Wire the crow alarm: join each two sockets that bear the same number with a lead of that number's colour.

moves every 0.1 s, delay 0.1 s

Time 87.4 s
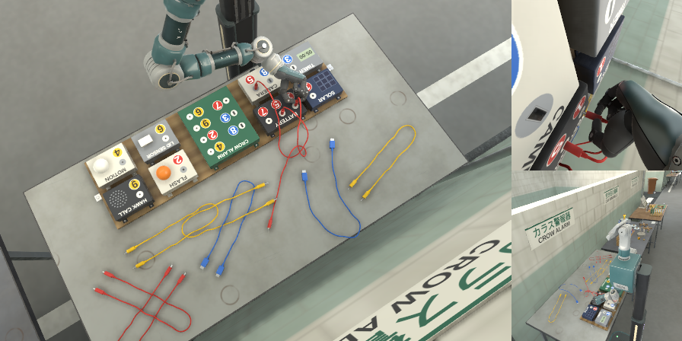C576 R538779379518543411597508523000t516536606i518557609m507545563r490543557l478541551e434731385

R498506501t506523484l500500499
R497507501
R497507501
R497508501
R497509501
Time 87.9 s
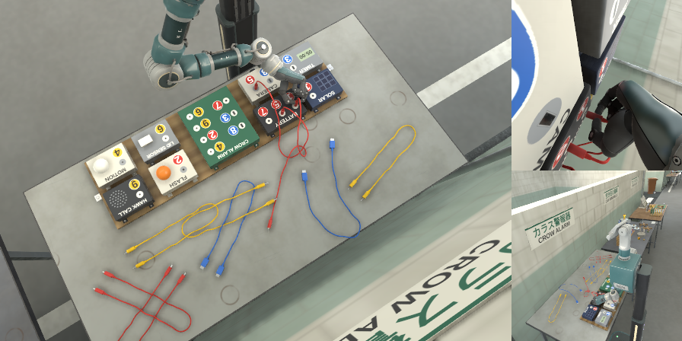C576 R538780379518543411597507523000t516537606i518557609m507545562r490543556l478541551e434730385

R496510502
R497507502
hold
Rt504523483i506475480
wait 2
R497503502
R498500501t504518488i505480486
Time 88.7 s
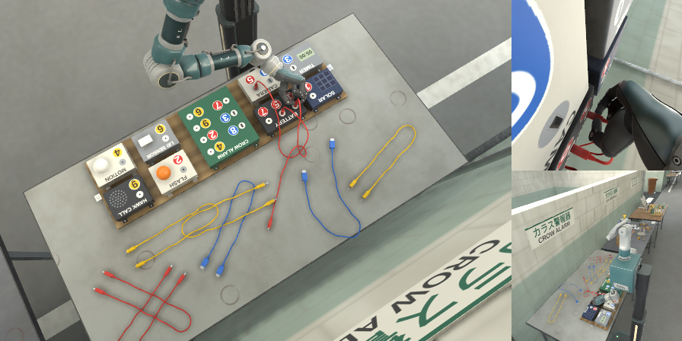C576 R538781379519543412597506523000t516537606i518557609m507545562r490543556l478541551e434731385

R498500501t501506497i501492496
Rt500499500i500500499
Rt500498500i500501500
Rt500498500i500502500
Rt500497500i500502500
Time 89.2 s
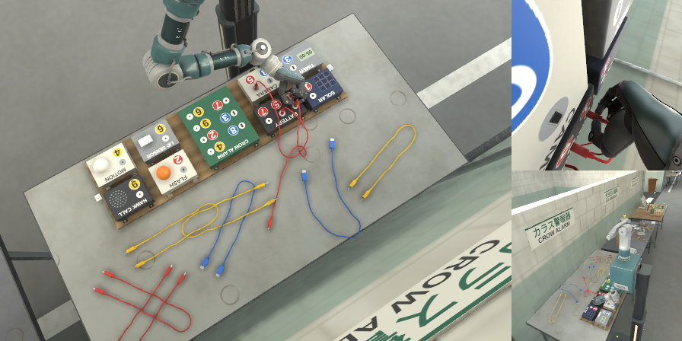C576 R538781379518543412597507524002t517535606i518559609m507545562r490543556l478541551e434730385

Rt500494501i500506499m500499502r500499501l500499501
Rt500496500i499506498m500499506r500499502l501497503
R501499501i500504499r500498506l500499504
Rt501500500i500500499m500500506r500499504l501499503
R500499503t501498500i500501500m500500506r500498504l501500506
